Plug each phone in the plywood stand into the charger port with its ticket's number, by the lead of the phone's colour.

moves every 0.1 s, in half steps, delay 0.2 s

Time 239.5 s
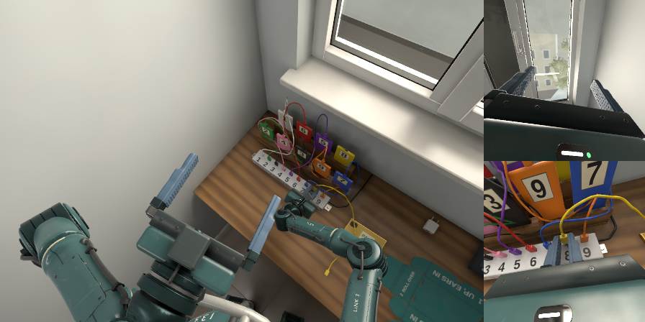C564 R527771343558551564575498434015e545700271 L480585287545511589414480546110e398610276

R500506500
R504508498
R502514499498498501500
R503520501496500502500
R501518502497500503500
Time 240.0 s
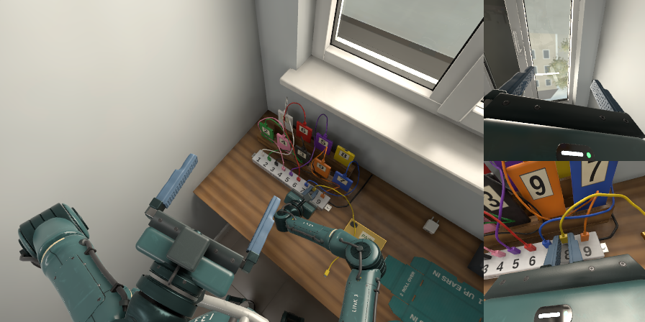C564 R527772343558550564575498434015e544701271 L480585287545511589414480546110e398610276

hold
hold
R501522502
R501530502495500504500
R503538501492500506500
R503538501493498508500
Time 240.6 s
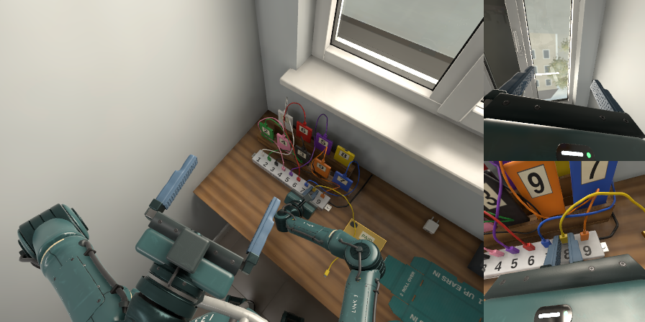C564 R527773343558550564575498434015e544702271 L480585286545510589414480546110e398610276

R503540501
R503540501490498507500
R501530502491498504500
R501520502495498503500
R500510500496498502500
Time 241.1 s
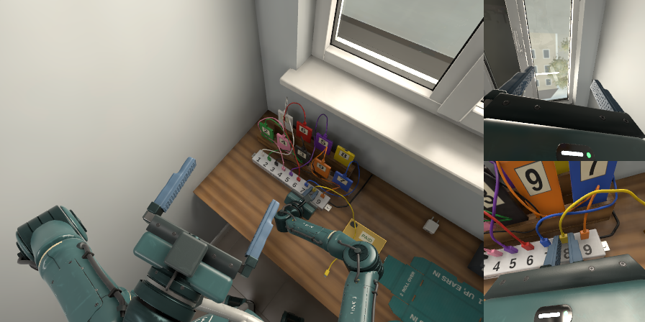C564 R527774343558550564575499434015e543703271 L479585286545510589414480546110e398610276

R500502500498498501500
R500500500
R500498500
R500498500500500500500
hold
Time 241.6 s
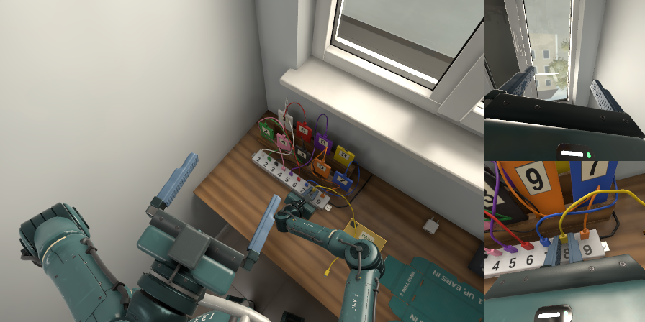C564 R527774343557550564575498434015e544703271 L480585287545511589414480546110e398610276

hold
R500498500500500500510
R500498500500500500509
hold
hold
R497498497
